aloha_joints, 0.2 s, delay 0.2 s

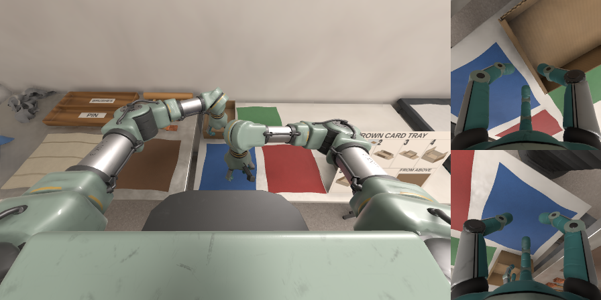R joints 64 21 -86 120 107 -120 51, 360 -44 928, 0 0 -100, 8 100 0, 51, tips 0 -34 146, 29 17 146, -29 17 146. L joints 71 10 -90 66 -142 88 32, 606 32 888, 19 0 -98, 98 -3 19, 45, tips 0 31 146, 26 -15 147, -26 -15 147. Torso joints 471. Base. Head 0 57. Camera 97 0 1494, 54 0 -84, 0 -100 0
[1.244, 0.168, -1.566, 1.152, -2.470, 1.539, 0.562, 0.32, 0.000, 0.031, 0.146, 0.026, -0.015, 0.147, -0.026, -0.015, 0.147, 1.116, 0.374, -1.497, 2.092, 1.864, -2.097, 0.898, 0.36, 0.000, -0.034, 0.146, 0.029, 0.017, 0.146, -0.029, 0.017, 0.146, 0.471, 0.000, 0.000, 0.000, -0.002, 0.994]

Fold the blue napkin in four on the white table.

[1.285, 0.169, -1.612, 1.191, -2.382, 1.526, 0.281, 0.36, 0.000, 0.034, 0.146, 0.029, -0.017, 0.147, -0.029, -0.017, 0.147, 1.095, 0.355, -1.506, 2.074, 1.835, -2.091, 0.896, 0.36, 0.000, -0.034, 0.146, 0.029, 0.017, 0.146, -0.029, 0.017, 0.146, 0.471, 0.000, 0.000, 0.000, -0.002, 0.994]
